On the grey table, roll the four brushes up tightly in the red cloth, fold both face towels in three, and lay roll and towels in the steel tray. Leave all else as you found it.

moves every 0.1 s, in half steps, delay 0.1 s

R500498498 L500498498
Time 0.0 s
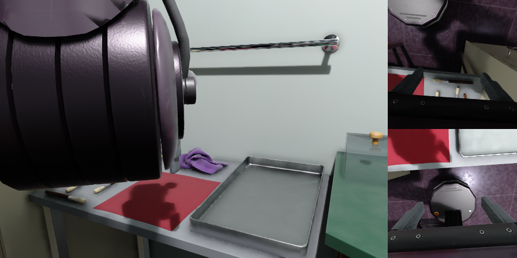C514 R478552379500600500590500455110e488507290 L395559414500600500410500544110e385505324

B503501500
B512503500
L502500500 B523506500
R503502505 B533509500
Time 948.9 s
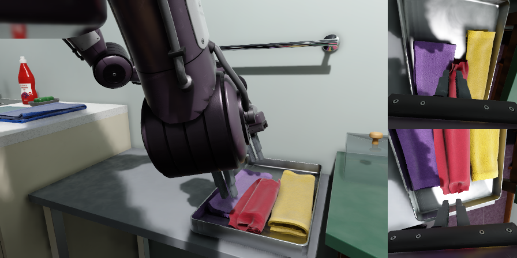C514 R519578397528595486584469454012e501519320 L545577447532594487582466454012e450505434

R517496465505506509500
R526498452506508513500
R528496447508510515500
R528496447509510513500
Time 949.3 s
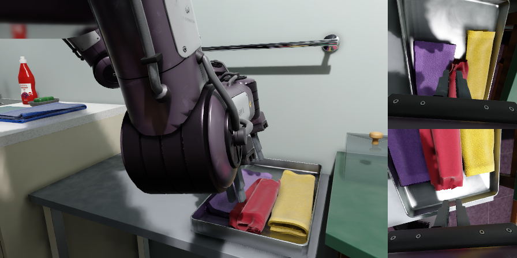C514 R523578389520597489583477449012e498521314 L545577447532594487582466454012e450505434

R528496447509508513500
R528496447508508515500
R526496449508510515500
R528496450508510512500
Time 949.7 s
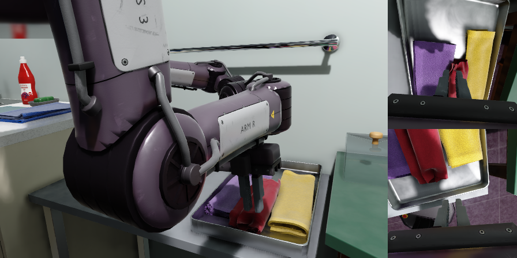C514 R528577380510599494582489444012e489523307 L545577447532594487582466454012e450505434

R528496450508508512500
R520498460507506510500
R508500479503504506500
hold
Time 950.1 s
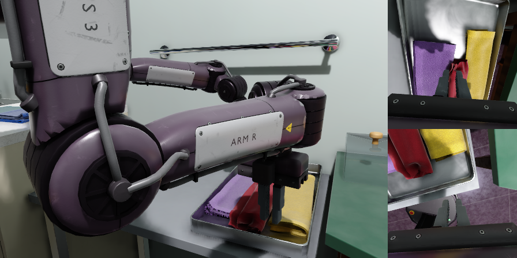C514 R534577369500600500578500438012e479523307 L545577447532594487582466454012e450505434

R500498500
hold
R495498513500498497497 L496500493501500504497
R488500541500494497500 L489504483504502513500
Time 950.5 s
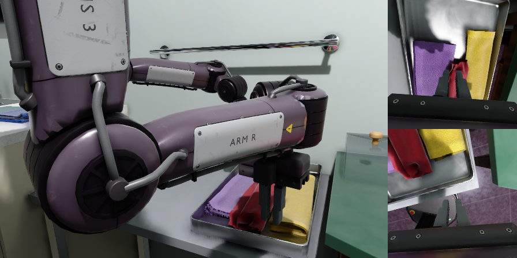C514 R534577369500600500578500438012e479523308 L545577447531594487582466454012e450505434

R482502560503492497500 L487508477503502519500
R483504564503490497500 L487510477505500520500
R483504559503490497500 L485510478506500522497
R482504557503492497497 L487508480508502520500
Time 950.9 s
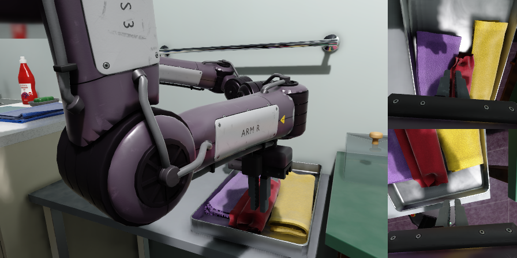C514 R531578382502600501582499443008e486522309 L542579443518598490585479452002e454504433

R485506555503490497500 L488506481506502519497
R488506552504490496497 L489508483505500520500
R487508548503494497500 L492508483504500516500
R488510543 L492508485
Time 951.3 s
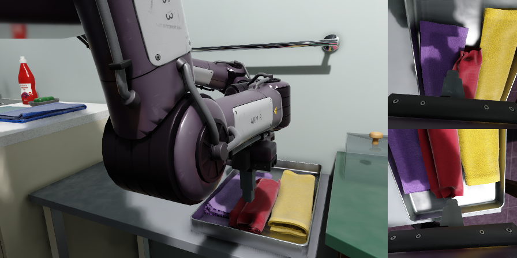C514 R528579394505600503586498449000e494521313 L541582439503600494587494451000e461501430

R490512542e537486534 L491510487
R490516542e537484534 L492510488
R493518539 L495510488
R494520535 L496508490
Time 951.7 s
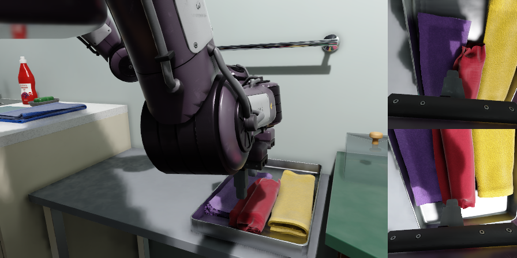C514 R526582403505600503586498449000e501519320 L539584437502600494587496451000e462501428

R495516524 L496506490
R497506508
L497498497
hold
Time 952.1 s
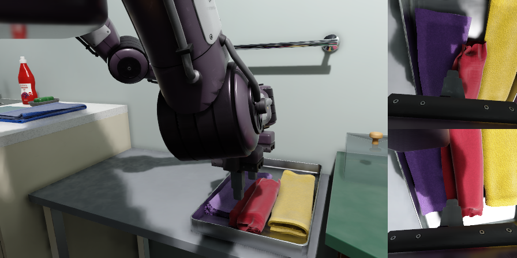C514 R525586408504600503586498449000e505516324 L539586436502600494587496451000e462502428

hold
R501506499503498500500 L499506496501500501500
R501512499 L500512494
R502514496 L502514493
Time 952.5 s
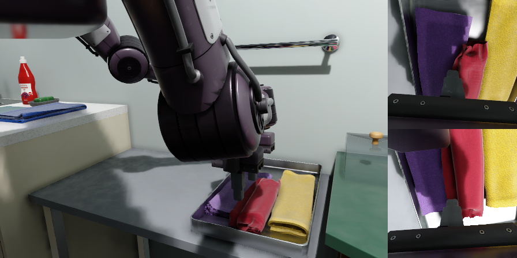C514 R525586409504600504586498449000e505516323 L539586435501600495587496451000e462502428

R500514497 L500512494501500499500
R500514497 L499512496
R499512499 L497512500
R499512499 L497512500
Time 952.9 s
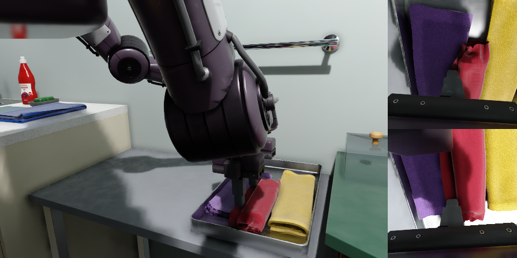C514 R526590408504600504586498450000e506516323 L539590435501600495587497451000e462502427

R499512499 L499512499
R499512499 L497510497
R500510497 L497508497
R500506497 L496506498
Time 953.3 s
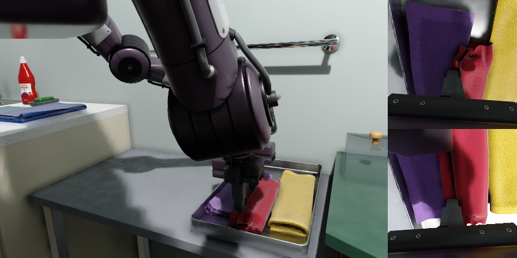C514 R526593408504600504586498450000e507516323 L539593435501600495587496451000e463502426

R499502499 L499502499
R499502499
hold
hold
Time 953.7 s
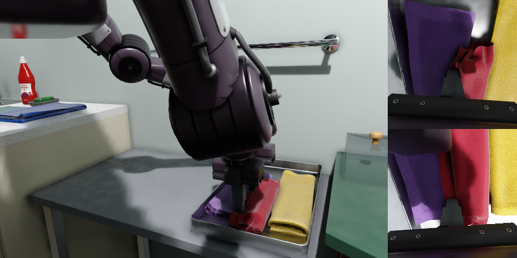C514 R526594408504600504586498450000e507515324 L539594435501600495587496451000e463502426

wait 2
R499498499496500493500 L497498497496500493500
R499496499492500485500 L499496496494500484500
R499496499493500490500 L500496497494500487500
R500498497 L500498497
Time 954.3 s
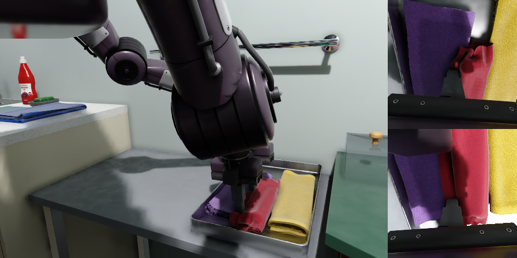C514 R526594408508600502586494450000e508515324 L539594435505600494587492451000e459504428

L502500496
R500502497 L502502496
hold
R500502497501500499512 L497500497500500500512
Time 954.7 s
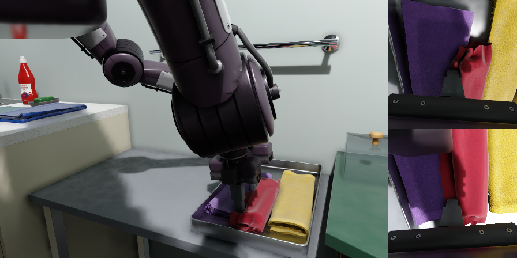C514 R526594408511599500586491450000e508515325 L540594435509599491586488451000e459504428

R504500496 L503500494
R507500493 L507500493
R507500493
R504500496500500500504 L502498496501500499516
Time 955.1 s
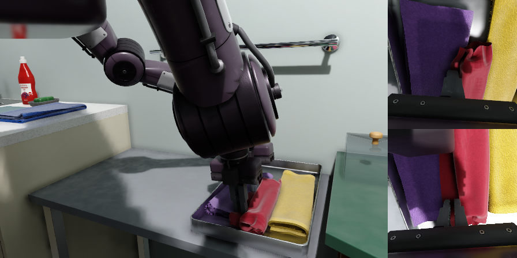C514 R527594408511599501586491450012e509515324 L541594434509599491586488451000e460503427

hold
R502498496499500499504 L499500499500498500504
L503500497
R503500497
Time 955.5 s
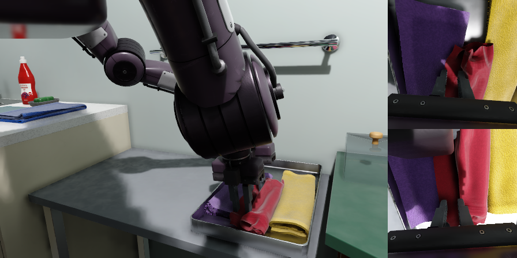C514 R527594407511599500586490450020e509515324 L541594434510599492586488451020e460504427

hold
R502500496
R500500497
hold
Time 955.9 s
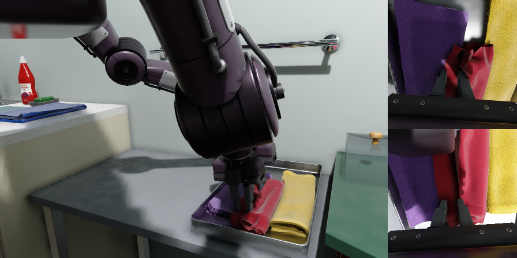C514 R528594407512599500586490450020e509515324 L542594433509599492587488452020e461503427

hold
L500498497
R500496497 L499494499500502500500
R499490499 L499490499
R499486499 L499486499
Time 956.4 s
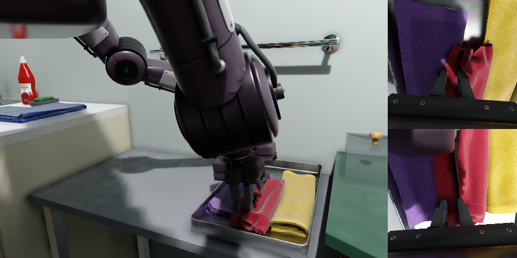C514 R528593407512599500586490450020e509515324 L542593433509599492586488451020e461503427

R497482500500500500504 L496482498500500500504
R496476498 L494474500
R494472500 L496470501
R494472497 L496470501
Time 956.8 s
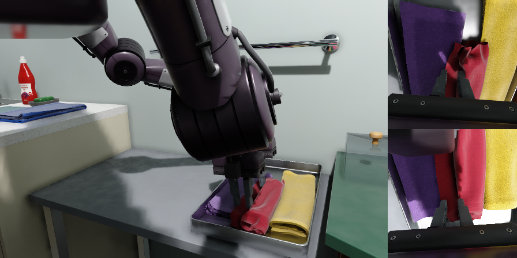C514 R528590407511599500586490450020e508515323 L542590434509599491586488451020e460504428

R494476497500500500520 L497474503501500499517
R493488493499500499500 L501482504500500494500
R493496490494498497500 L504488507496500490500
R491498484493498495500 L509492513496500487500
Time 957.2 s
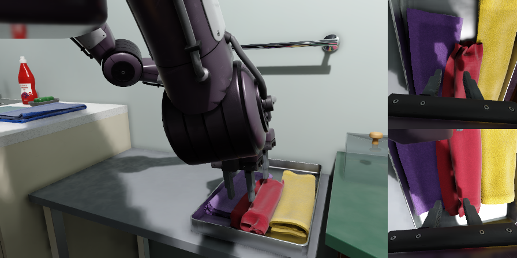C514 R526585406512599499586489450040e506516323 L542584435512599491586485451040e458504429

R488498478493498495500 L515494519496498487500
R486500472493498495500 L517494525498498489500
R484500468493498495500 L521494529499500487500
R482500462493498495500 L527494532498500486500
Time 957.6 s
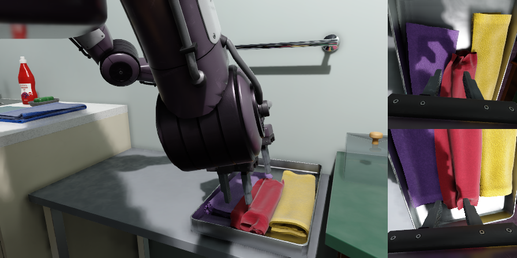C514 R524585403515599495586484452040e505517321 L545584439520597489585477452040e456504431

R482502462495498494500 L525496531498498489500
R488500475497500497500 L518496519499498493500
R496500490
L499498499
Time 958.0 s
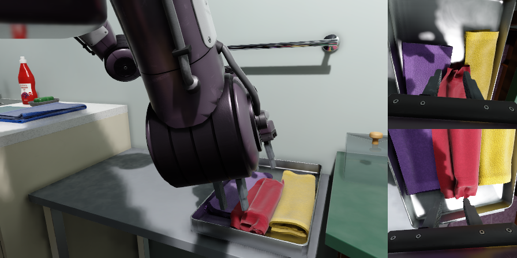C514 R521586396518598491586480453040e503519316 L550583446528595488583470453040e458501433

hold
R499498499500500500508 L497500497500500500516
R499502499 L499502496504500504500
R500506500 L500506494508500512500
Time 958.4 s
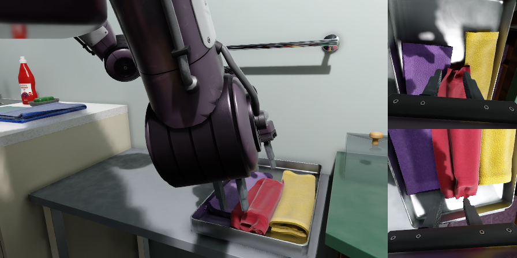C514 R521586396518598491586480453040e503519316 L550584446528595488583470453040e458501433

R501508499 L503508494508500515500
R501508499 L502508496508500515500
R500510497499500499500 L499506496508500515500
R499510499 L499506496508500515500
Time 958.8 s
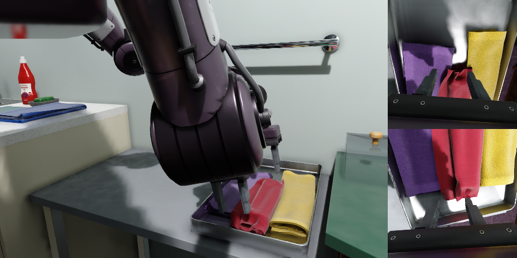C514 R521588396518598491586479453048e504519316 L551586445517598494586482451056e464498431

R500508500 L497508497506500513500e541476479
R500508500 L497508497505500509500e533480480
R499510499 L496508496504500507500e528480483
R499510499 L497506497504500504500e528480483
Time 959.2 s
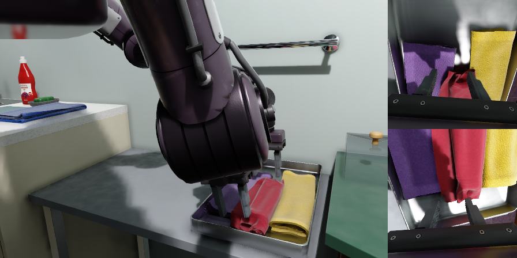C514 R521590396519598490586479454048e505518317 L551588445509600497587491451056e472493428

R500510497 L497508497504500504500e525482483
R501510499 L497508497503500506500e524484481
R500510500 L497506497503500506500e524482481
R499508499 L497506497504500504500e522484483
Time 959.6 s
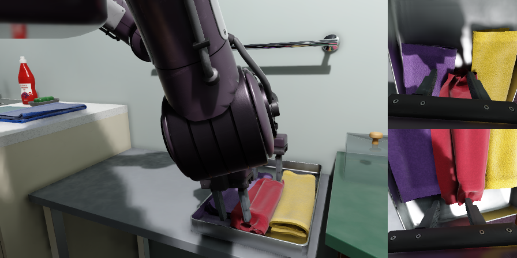C514 R522593396519598490586479454048e506518317 L551591445504600500587496451056e476490424

R499508499 L496508498504500504500
R500508497 L494506497503500503500
L493500493501500501500
hold
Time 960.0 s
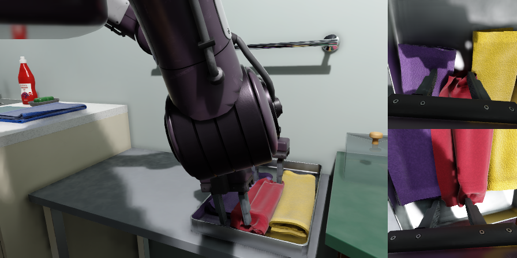C514 R522595396519598490586479454048e507518318 L551593445501600502587500451056e480487421

hold
L494496497500500500500
hold
hold
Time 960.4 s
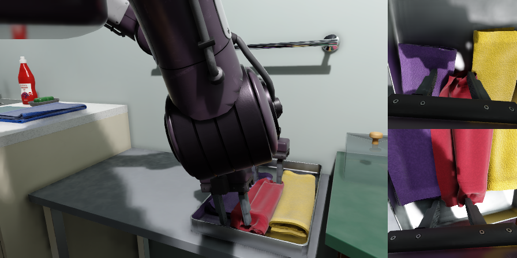C514 R522595396519598490586479454048e507518318 L551593445501600502587500451056e480488421

R500500497500500500496 L496492496500500497496
R500502497 L497492494497500494500e487514506
R503502497503500500500 L497492494496500496500e480522508
R503502497503500500496 L496496493496500496500e480522505
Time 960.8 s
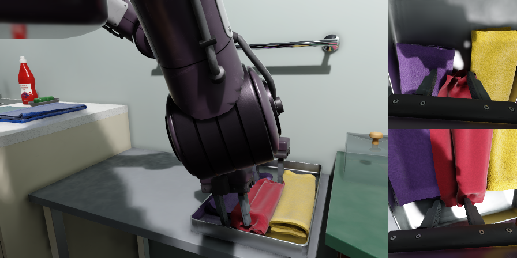C514 R522595396519598490586479454044e507517318 L552593444503600500587497451056e479489421

R502502496 L502494493497500494500
R504500496500500500496 L500496494497500494496
L502496493497500494500e496508498
R504500496500500500496 L500498494499498496496e494508497
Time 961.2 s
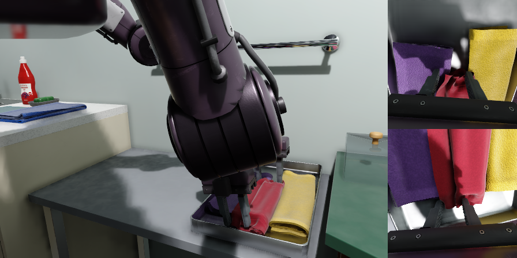C514 R523596396518598491586480453036e507517317 L552592444506600498587494451048e475493422

L499498496e499504496
R503500497500500500496 L497498497499500499496
L499496496497500497500
R501498499500500500496 L497496497500500497496
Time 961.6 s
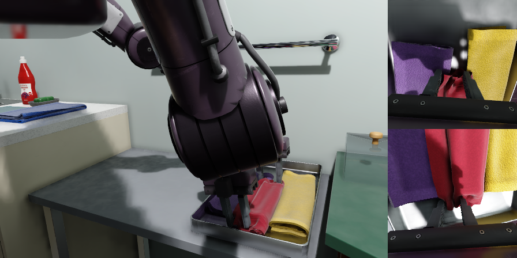C514 R524596395518598491586480453028e508517317 L553593443509600497587491451040e474495422

R500498497
R499498499500500500497 L494498497500500500496
hold
L497496497499500499496
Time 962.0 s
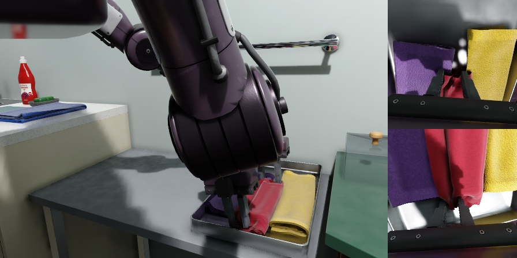C514 R524596395518598491586480453022e508517317 L553593443510600497587490451032e473495422

hold
L496496498500500500497
hold
hold
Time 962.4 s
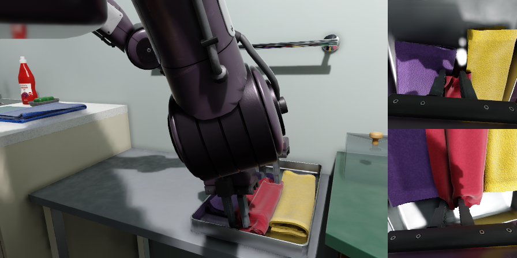C514 R524596395518598491586480453022e508517317 L553593443510599496587490451025e473495422

hold
hold
L496496496
L495494494
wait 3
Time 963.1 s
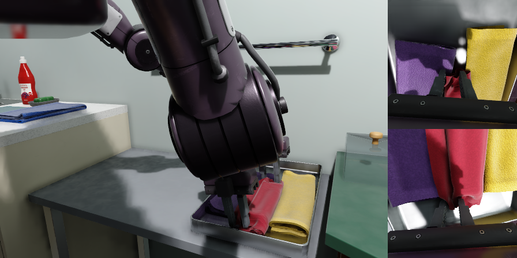C514 R524596395518598491586480453022e508517317 L553593443510599497587490451025e473496422

R500498497501500499496 L499496499501500499496
L500494497
R500498497499500499500
R501498499 L497494497
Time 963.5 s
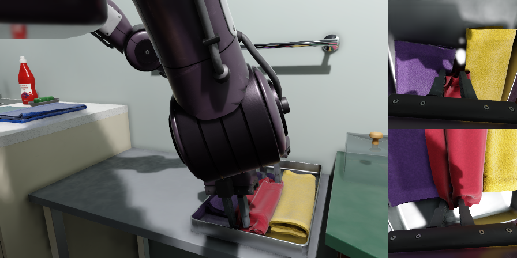C514 R524596395519598491586479453021e508517316 L554592443510599497587490451025e473496422

R501498499500500500496 L497496497500500500496
L497496497500500500496
R499498499500500500497 L497496497500500500496
L497496497500500500496
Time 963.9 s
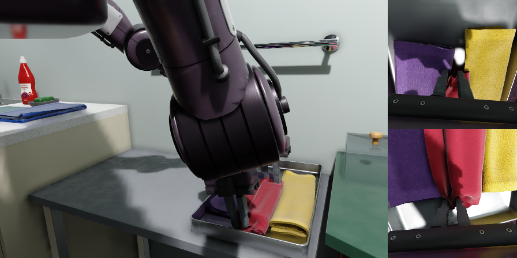C514 R524596395519598491586479453011e508517317 L554592443510599497587490451015e473495422

R499498499500500500497 L496496498500500500496
L496498498501500499496
R499498499500500500497 L496498498501500499497
L494498497500500500497
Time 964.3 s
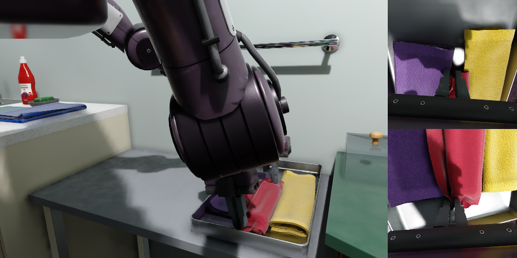C514 R524595395519598491586479454003e508517317 L554592443510599497587490451007e473495422

hold
L496496496500500500497
R500500497501500499497
hold
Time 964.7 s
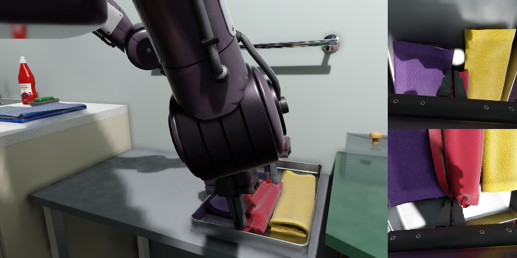C514 R524595395519598491586479454002e508517317 L554593443510599497587490451002e473495422

L496496498500500500506
R499498499500500500506 L497498497
L497498497
hold
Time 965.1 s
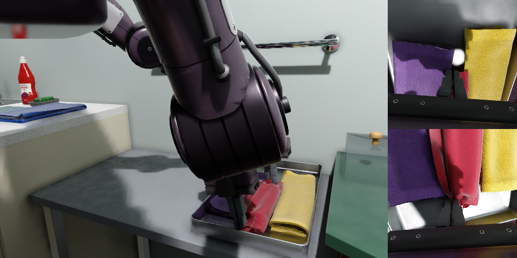C514 R524595395519598491586479453002e508517316 L554593442510599497587490451002e474494421

R499498499
hold
hold
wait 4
R502490496 L496492498
